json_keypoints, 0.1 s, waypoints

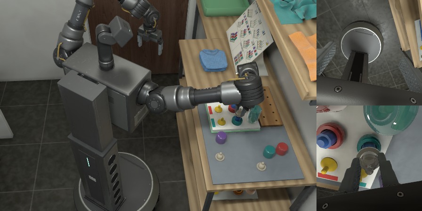R 387 -544 117, 0 0 -100, -41 -91 0, 30. L 387 -9 286, 0 0 -100, 0 -100 0, 110. Base. Camera -781 -737 1458, 56 32 -76, 52 -85 2
{"right": {"points": [387.6, -543.7, 237.1, 397.4, -520.8, 117.0, 377.0, -566.6, 117.1]}, "left": {"points": [387.0, -9.1, 406.0, 386.9, -74.1, 286.0, 386.9, 55.9, 286.0]}, "base": [0.0, 0.0, 0.000]}

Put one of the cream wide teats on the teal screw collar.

{"right": {"points": [386.9, -543.0, 231.4, 396.4, -522.4, 111.3, 377.6, -564.3, 111.4]}, "left": {"points": [385.9, -9.0, 406.0, 385.8, -74.1, 286.1, 385.9, 55.9, 286.0]}, "base": [0.0, 0.1, 0.000]}
